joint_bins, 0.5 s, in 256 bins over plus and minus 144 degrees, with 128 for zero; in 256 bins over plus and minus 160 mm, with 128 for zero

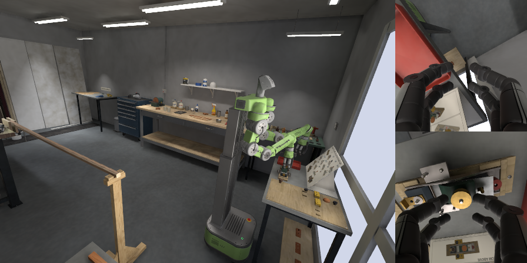R joints -55 -11 65 59 116 143 97, 353 142 63, 13 -3 -99, 19 98 0, 38, tips 18 -27 147, 18 27 146, -18 27 146, -18 -27 146. L joints 38 -2 69 48 116 153 -45, 441 476 97, 0 0 -100, 54 84 -1, 26, tips 18 21 146, 18 -21 147, -18 -21 147, -18 21 147. Torso joints 756. Base. Camera 278 -1432 766, -44 84 -32, 87 49 8

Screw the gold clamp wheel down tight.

130 124 133 126 141 119 80 77 128 128 128 128 128 128 128 128 128 128 128 128 128 128 128 128 128 128 128 52 128 128 128 128 128 128 128 128 128 128 128 128 128 128 128 128
